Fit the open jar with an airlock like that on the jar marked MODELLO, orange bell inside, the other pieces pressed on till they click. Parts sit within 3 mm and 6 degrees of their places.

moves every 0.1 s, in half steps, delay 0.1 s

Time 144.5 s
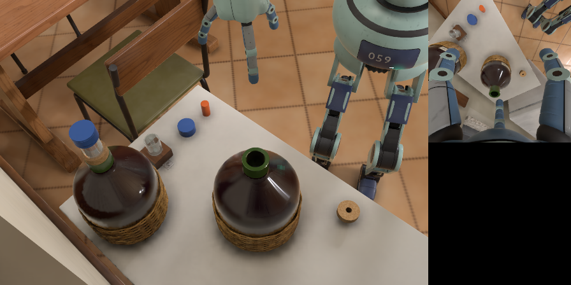C557 R498648398500600499595500469142t500418647i571541647m429541647e568558442

hold
B500497500
B500490500
B500483500
B500478500
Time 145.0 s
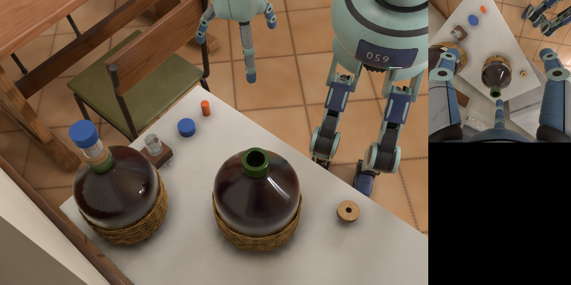C557 R496648399499600500595500469142t500418647i571541647m429541647e567558443

B500479500
B500486500
hold
hold
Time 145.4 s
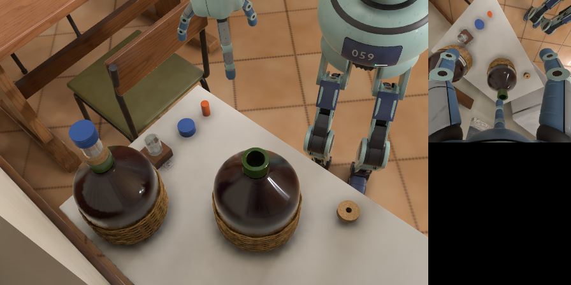C557 R488649401500600499595500469142t500418647i571541647m429541647e559558445

hold
hold
hold
hold
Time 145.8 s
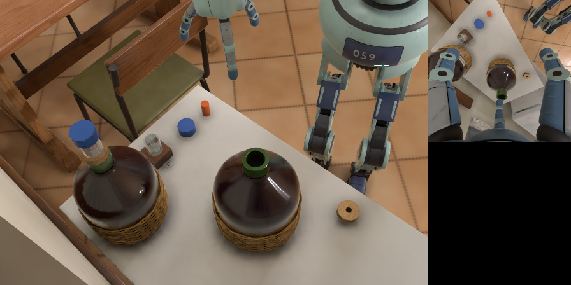C557 R489648401500600499595500469142t500418647i571541647m429541647e559558445

hold
R518510496t500508500i493496500m507496500
R538524488t500512500i490494500m510494500
R558536479t500511500i490495500m510495500
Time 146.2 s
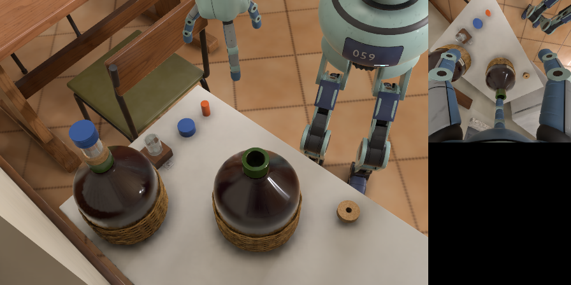C557 R492650400500600500595500469138t500423647i567538647m433538647e560558445

R572548471t500508499i491495499m509495499
R577554464t500506500i491495500m509495500
R578556460t500505500i491494500m509494500
R575558457t500506500i490494500m510494500
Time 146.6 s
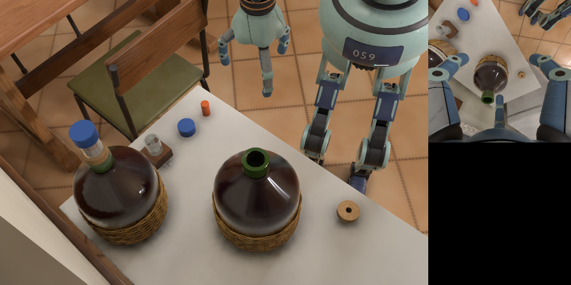C557 R507661393499600500595501469112t500434647i554532647m446532647e565557444

R573560457t500507500i490494500m510494500
R570560454t500508500i491495500m509495500
R568562450t500508500i496498500m504498500
R567562448t500508500i497499500m503499500
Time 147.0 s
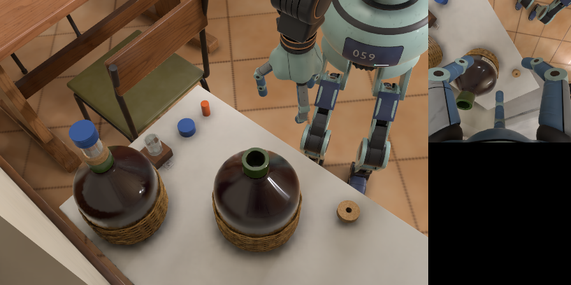C557 R524674383499600500595501469089t500443647i543525647m457525647e566558439

R566564447t500499500
R560566444t500505500i487493498m513493498
R554566444i499499500m501499500
R553570443t500504500
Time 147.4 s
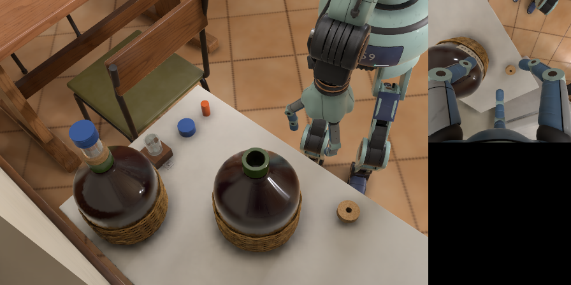C557 R538689371500600500595500469075t500448647i537522646m463522646e566564428

R550572443t500502500
R546574444
R543578444
R536580448
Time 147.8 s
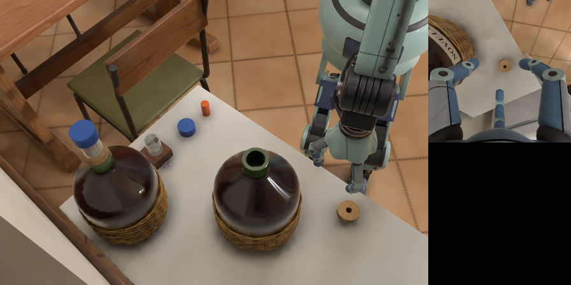C557 R549705359500600500595500469079t500451647i541524647m459524647e567574413

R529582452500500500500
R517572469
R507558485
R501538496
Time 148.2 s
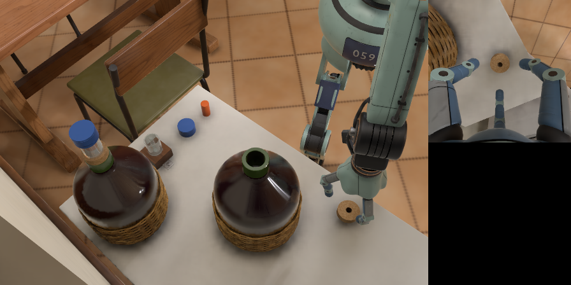C557 R554722350500600501595501469079t500452647i541524647m459524647e567588400

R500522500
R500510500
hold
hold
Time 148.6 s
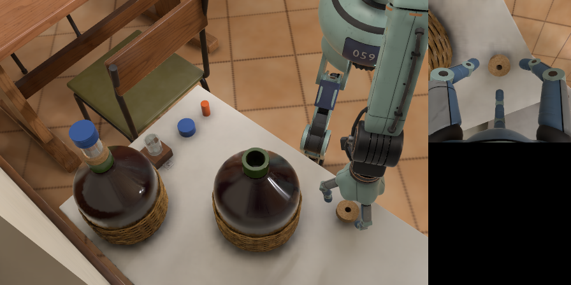C557 R555726350500600500595500469079t500452647i541524647m459524647e567592398

hold
hold
R486500508500508500500
R473500518500518500500
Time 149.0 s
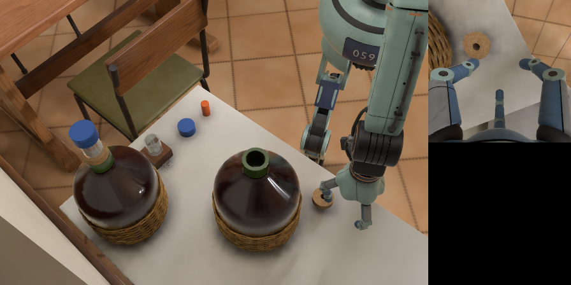C557 R554726350500600500595500468079t500452647i541524647m459524647e567592398

R467500521499524499500
R469500522499528499500
R467500524500530500500
R467500524501528501500
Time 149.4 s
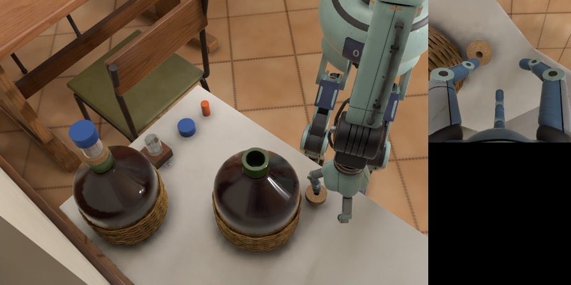C557 R547726355501600499587499451079t500452647i541524647m459524647e563591400

R472500519500522500500
R480500514500514500500
R490500507
hold
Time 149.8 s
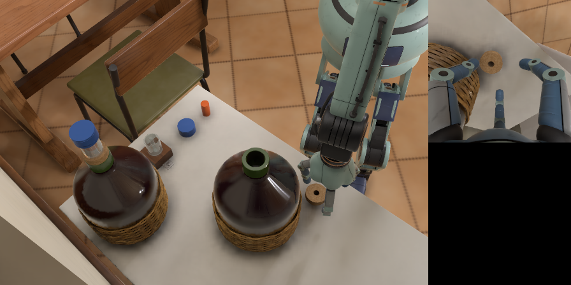C557 R542726359500600500579499439079t500452647i541524647m459524647e559590402

hold
R497480500
R494464503
R486466511
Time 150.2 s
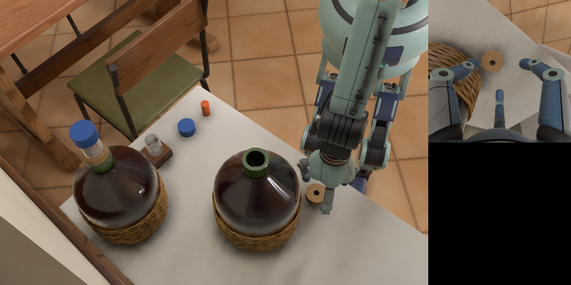C557 R541723359500600499579500439079t500452647i541524647m459524647e559589402

R479482515
R480506511
R487528507
R494530503
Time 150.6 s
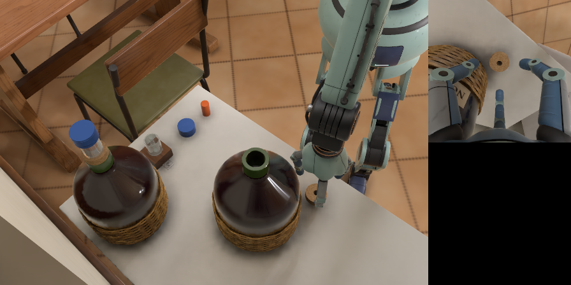C557 R537722362500600500579499439079t500452647i541524647m459524647e558586405

R499522501
hold
hold
R500500500
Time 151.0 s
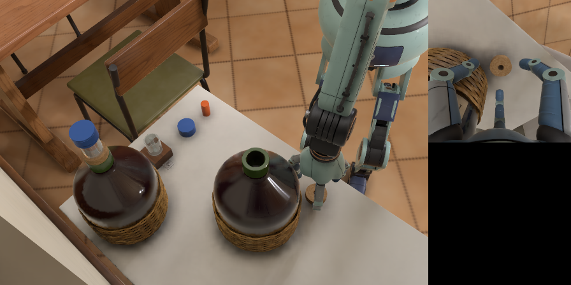C557 R537726362500600500579500439079t500452647i541524647m459524647e557589403

hold
R500502500t500505500i496497500m504497500
R503514497501500501500
R504528496t500505500i496498500m504498500
R503534497t500505500i495498500m505498500
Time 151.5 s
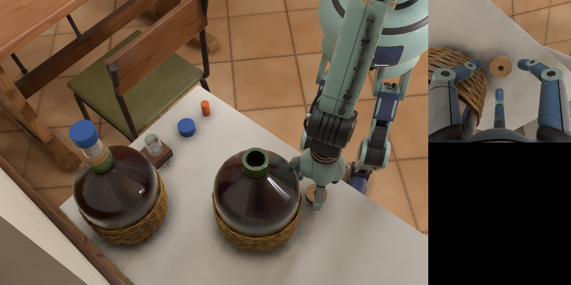C557 R537728361500600500579500439072t500456647i538521647m462521647e557590403

R501534499t500505500i495498500m505498500
R500526500t500505500i495497500m505497500
R500518500t500505500i495497500m505497500
Rt500506500i495497500m505497500
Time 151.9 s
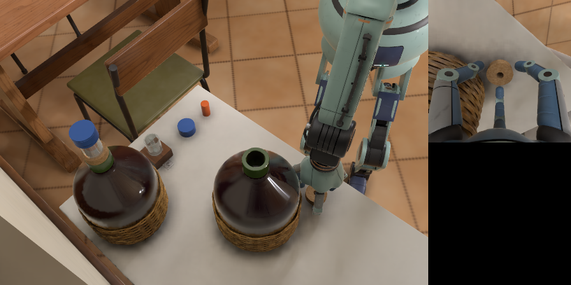C557 R538734361500600500579501439060t500461647i533519647m467519647e556595399

Rt500506500i495497500m505497500
Rt500506500i495497500m505497500
Rt500506500i495497500m505497500
Rt500506500i495497500m505497500
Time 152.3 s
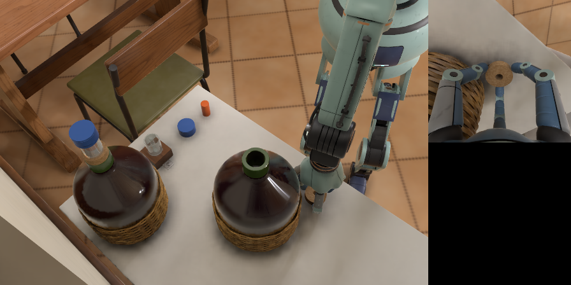C557 R538735361500600500579501439047t500469647i527516647m473516647e556596399

Rt500503499i496498499m504498499
R500502500t500509496i488493495m512493495
R500498500t500515494i481489491m519489491
R500482500t500517493i479488489m521487489
R500462500500502500500i479488490
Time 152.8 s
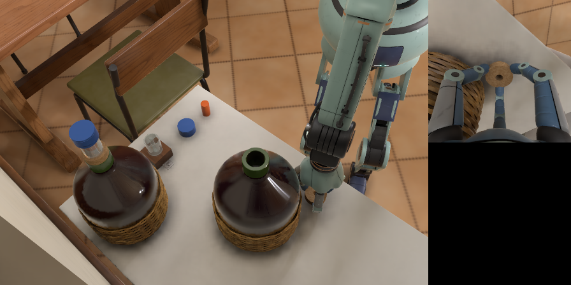C557 R538734361500600500579501439042t500471646i525514646m475515647e556596399

R500436500500504500500i480489491m521488490
R500414500500504500500
R501400501500506500500
R500394500500508500500
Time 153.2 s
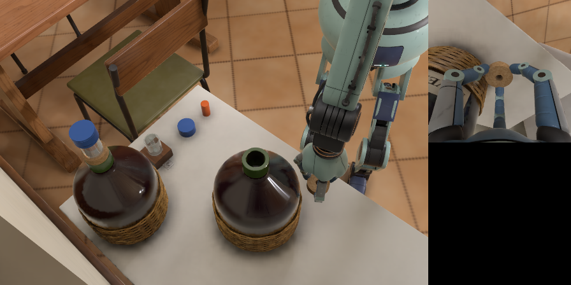C557 R538719361499600500578500437041t500471646i525514646m475515646e558586405

R500390500500508500500
R500390500501508499500
R494390497503508500500
R486392494501510501500
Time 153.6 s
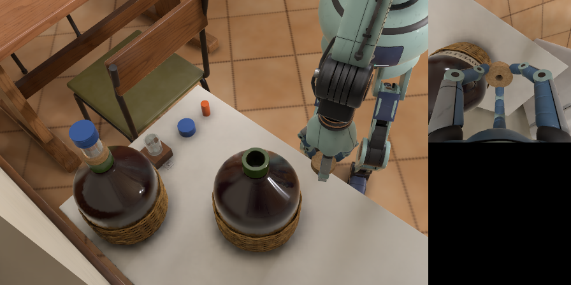C557 R538694361499600500573500432041t500471646i525514646m475515646e564572417

R472398491500510500500
R456404487501510499500
R441412482501510499500
R428422481500508500500
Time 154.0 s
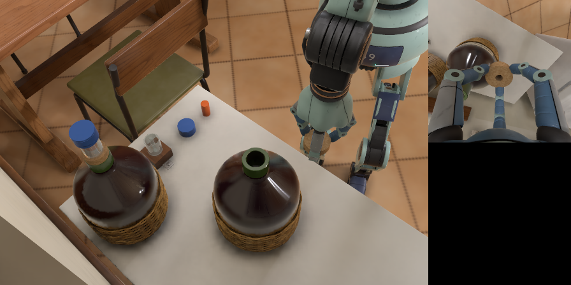C557 R530672359499600500568500427041t500471646i525514646m475515646e566565425

R418434479500508500500
R413448476500508500500
R413468476500506500500
R424488479501504501500
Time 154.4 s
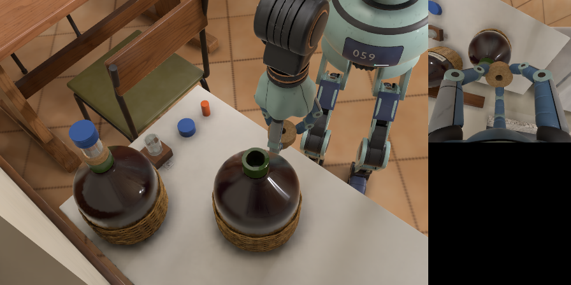C557 R512658354500600500563500423041t500471646i525514646m475515646e560568424

R449510485
R473524493
R490526498
R497520500
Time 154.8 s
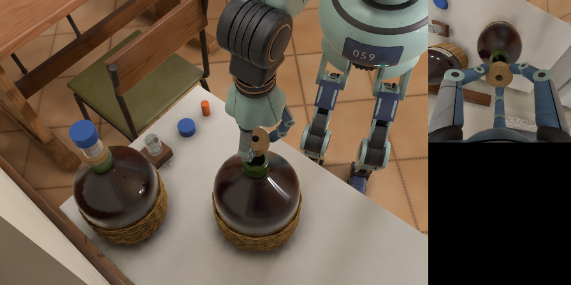C557 R503660352499600501563501422041t500471646i525514646m475515646e553575420

R500512500
Ri480490491
hold
hold
R501514501497502500500
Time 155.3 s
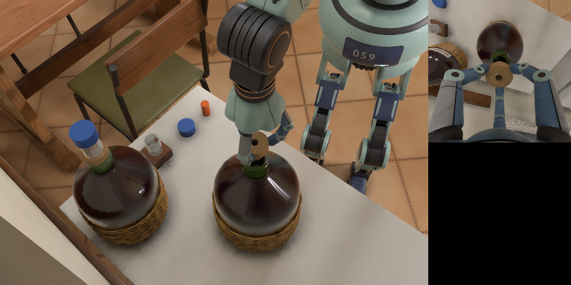C557 R502662352499600500563501422041t500471646i525514646m475515646e552575419

R503530503496502501500
R501526501
R500516500
R500518500
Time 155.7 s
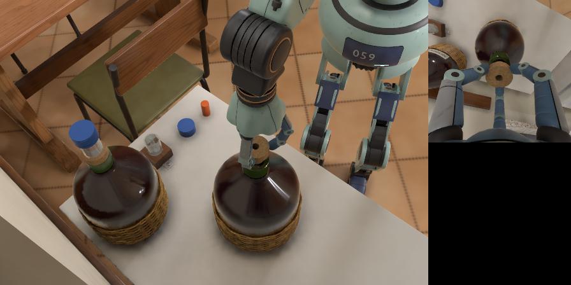C557 R503667352498600499562500421041t500471646i525514646m475515646e552575419

R500518500
R500512500
hold
hold
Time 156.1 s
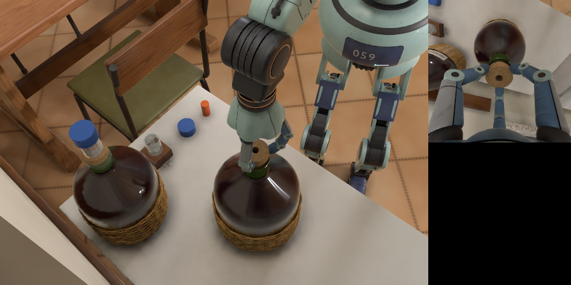C557 R503670352498600498562500421041t500472646i524515646m474514646e552576419

hold
R500512500
R500522500
R500528500
R500528500
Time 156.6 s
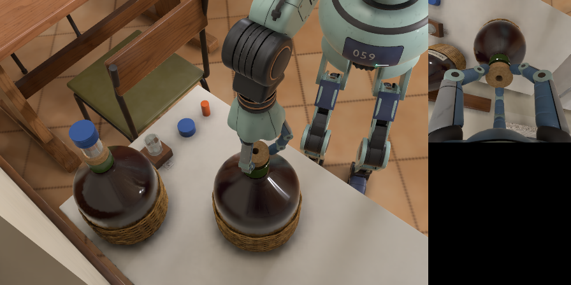C557 R503671352498600498562500421041t500472646i524515646m474515646e552576418

R500530500
R500532497
R500530497
hold
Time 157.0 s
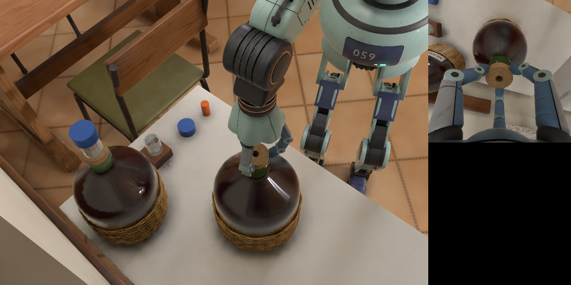C557 R503674352498600498562500421041t500472646i524514645m474514646e551577418

R500514500
R499506499
R499500499
R500496500
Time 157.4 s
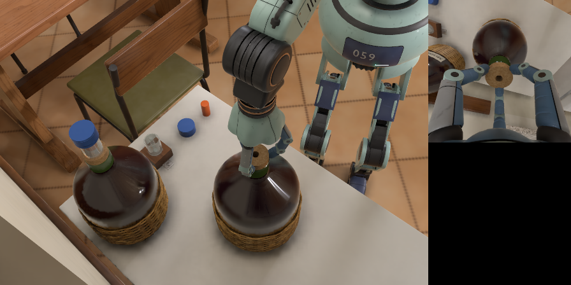C557 R503673352498600499562500421041t500472646i524514645m474514646e551577418

Ri481488491
hold
hold
R500494500
hold
R500494500
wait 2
R500492500t500508497i490494496m511494496
R500488500t500501500i499500500m500500501
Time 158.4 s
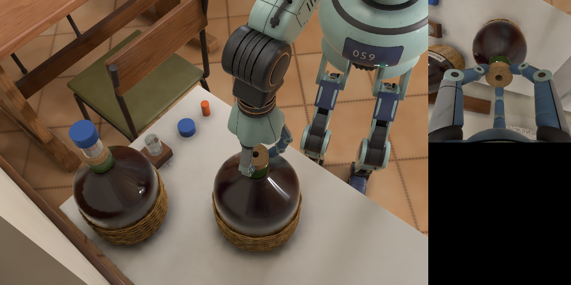C557 R503673352498600499562500421041t500471646i524514646m474514646e551577418

R500472500t500498500i502501500m498501500
R500456503t500496500i503502500m497502500
R498458516500504500500t500489500i509506500m491505499
R493466532499508499500t500489500i510506500m490506500
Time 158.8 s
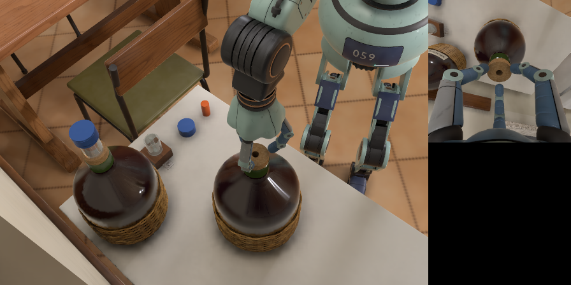C557 R503668352498600498562500421046t500469646i526515646m473515647e552575419

R484482561500510497500t500492500i509505500
R472500583501514499500t500496500
R461516592501520499500
R452528589501522499500
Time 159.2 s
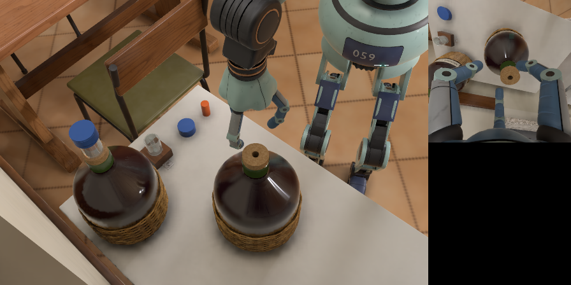C557 R499664365499600498555499417068t500458646i536521646m463521647e553569427

R444540583503524500500
R437546576503526500500
R431550564501528499500
R426554556500528500500
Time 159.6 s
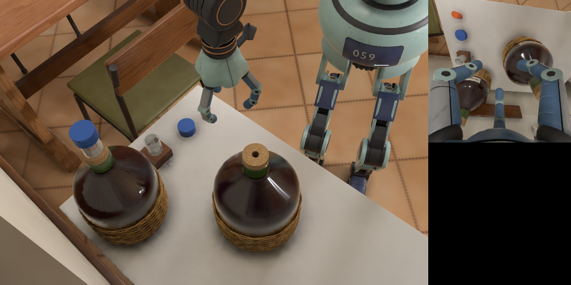C557 R487672383500600499539499408069t500457646i537521646m463521647e547569432

R423558547501528501500
R420558542501528501500
R416560532500528500500
R415562522500526500500
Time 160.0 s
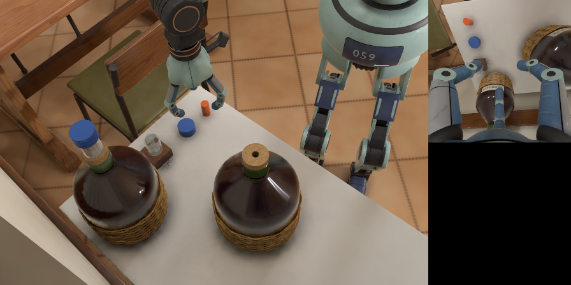C557 R469684394500600499518499402069t500457646i537521646m463521647e534578432

R415564513501524501500
R415566508501524501500
R417566501499522501500
R425566495499518501500
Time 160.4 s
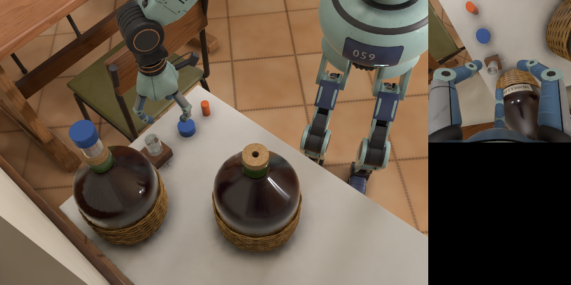C557 R451698398501600500498500400069t500457646i537521646m463521647e519595431

R446560494500512503500
R468552493500506503500
R486536494
R497522497
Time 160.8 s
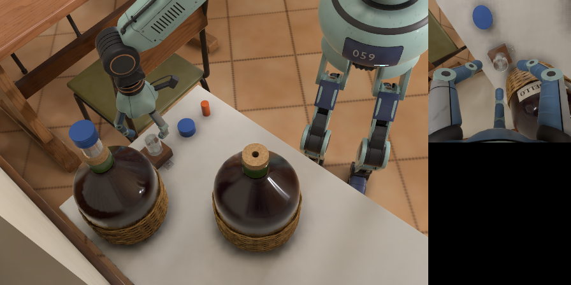C557 R438711397501600500488500401069t500457646i537521646m463521647e510614431

R500508497
hold
hold
hold
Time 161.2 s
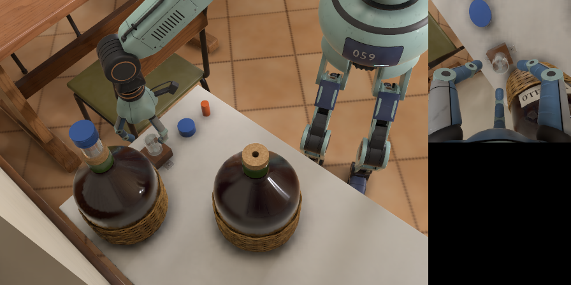C557 R438714397500600500488500401069t500457646i537521646m463521647e509616430

R500520497t500504500i496498500m505498500
R500540494
R500550497t500505500
R499546499t500504500i496498500m504497500
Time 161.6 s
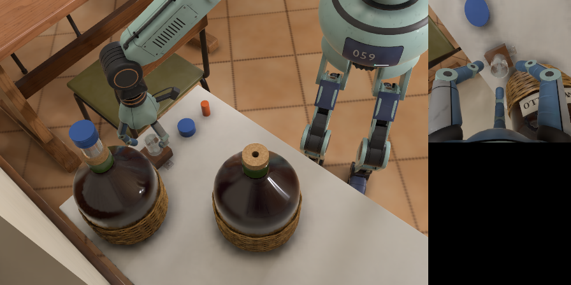C557 R438720396500600500488500401063t500461646i534520646m466520647e509619430

R500536500t500504500i496498500m504497500
R500524500t500504500i496498500m504497500
R500512500t500504500i496498500m505497500
Rt500504500i496498500m505498500
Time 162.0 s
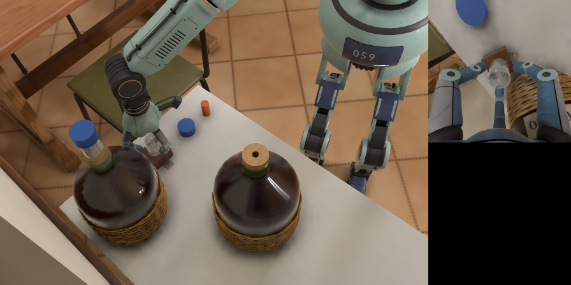C557 R438727396500600500488500401053t500466646i530518646m471517647e507625429

Rt500504500i497498500m505498500
Rt500504500i497498500m505497500
Rt500504500i497498500m504497500
Rt500504500i497498500m504497500
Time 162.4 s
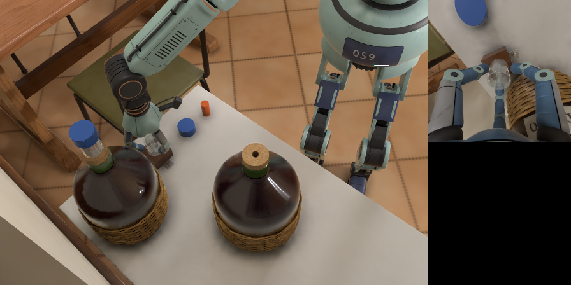C557 R438727396500600500488500401042t500471646i526515646m477514647e507625429

Rt500504500i497498500m505497500
R500498500t500499500i497498500m500500499
R500484500i497498500m500500499
R500470500t500505498i495497498m507495497
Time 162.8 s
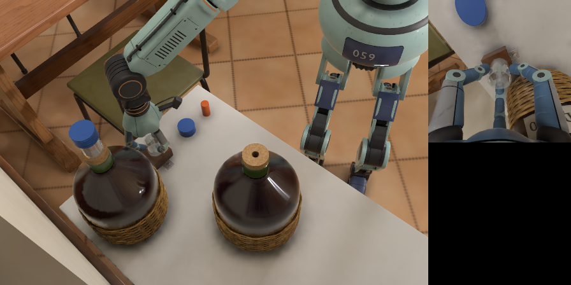C557 R438727396500600500488500401038t500472647i524514646m478513647e507625429

R500462500t500513496i487493494m516490493
R500458500500502500500t500516495i484491492m520489491
R504444496
R511430492m517490492
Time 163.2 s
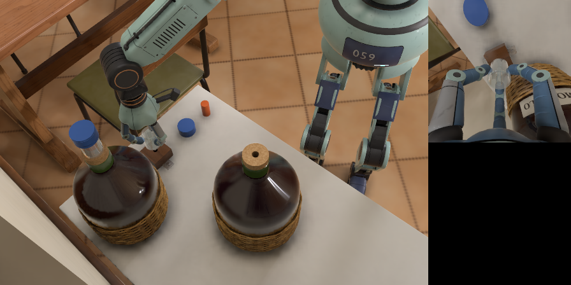C557 R438718396500600499488499401034t500474646i522513646m480512646e509619430

R524418485501502499500i484491493
R536410476501504499500
R546410469t500515494i483490492m518489491
R551412464500504500500t500517493i480489490m520487489
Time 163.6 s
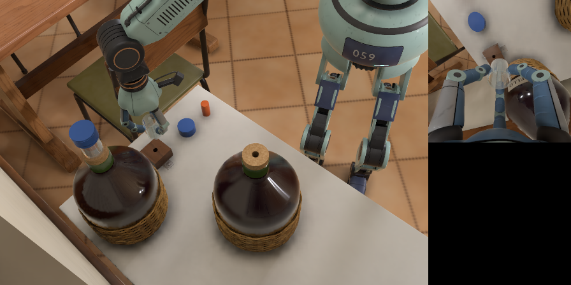C557 R444699392500600500486500401034t500474646i522513646m480512646e514606429

R553418462t500518492i478488488m523486487
R558420460501504499500t500519491i477487487m524486486
R563426458501504499500
R564428454500504500500i477487488
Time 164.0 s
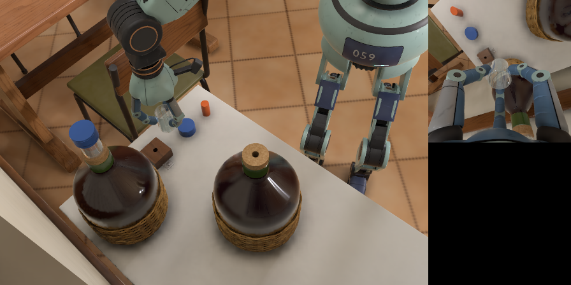C557 R456681383500600500483500401033t500474646i522513646m481512646e525592427

R566430453500504500500
R567432454500504497500t500516493i480489490m520487489
R567436454500504497500t500514495i483490492m517488491
R570440451501504499500t500516493i480489490m520487489
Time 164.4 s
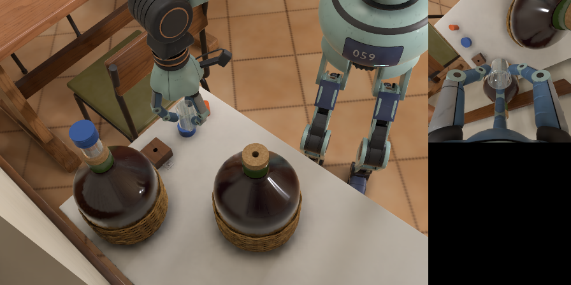C557 R471666373500600500480500402033t500474646i522513646m481512646e536581426

R573442448500504500500t500515494i482490491m518488490
R573444448500504500500t500514495i484491493m517490492
R576450448500504497500
R574458447t500515494i483490492m518489491
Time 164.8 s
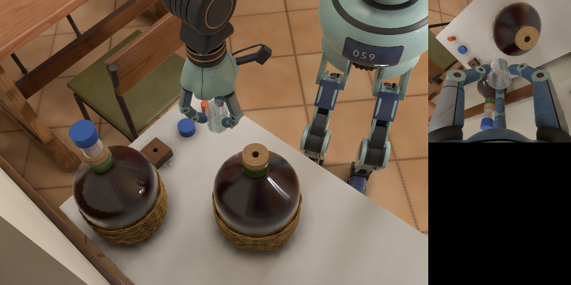C557 R487653362499600500477500403034t500474646i522513646m481512646e546575424

R567472451500502500500t500514494i484491492m517489491
R554490461500502500500
R536510476
R516526490i484491493
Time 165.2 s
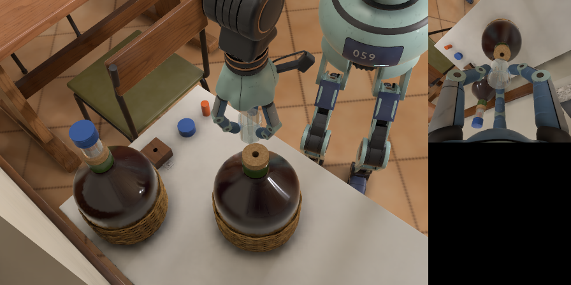C557 R501649352500600500475500403034t500474646i522513646m481512646e552573421

R503528497
R501520499
R500510500
hold
